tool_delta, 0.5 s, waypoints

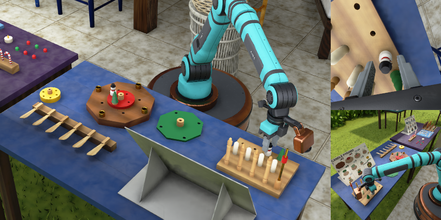R 428 1163 1285, 0 100 0, 76 0 65, 39. Camera 1230, 3 62 78, 100 -5 0

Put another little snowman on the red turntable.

R500500530500500500500
